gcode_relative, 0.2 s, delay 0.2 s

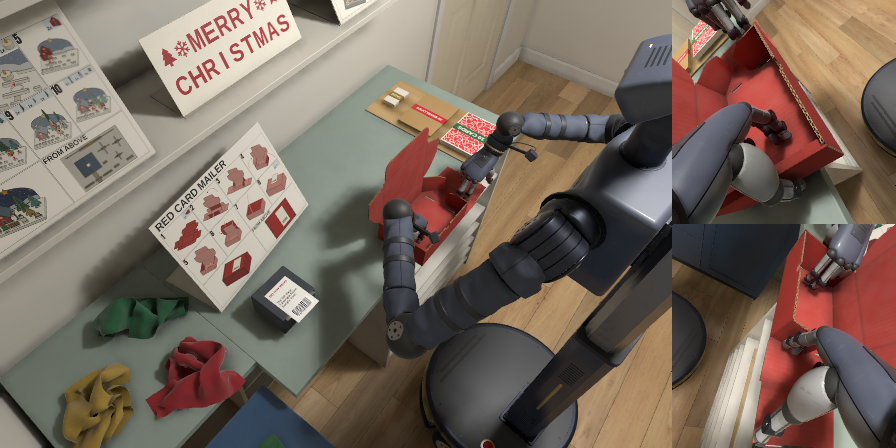R 387 -133 903, -1 -10 -99, 13 99 -10, 96, tips 15 -12 123, 24 106 124, 7 106 126, -10 40 66, -21 39 60. L 400 143 881, -1 13 -99, -13 98 13, 50, tips 15 -14 125, 24 -77 125, 6 -80 125, -10 -40 66, -21 -39 60. Base. Camera -45 852 2033, 44 -42 -79, -69 -73 0

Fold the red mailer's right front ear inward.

T1 G91 G1 X-1.8 Y21.4 Z-0.6 A-0.1 B0.0 C4.5 S96.0
T2 G91 G1 X0.4 Y0.0 Z-0.5 A0.0 B0.0 C0.0 S50.1
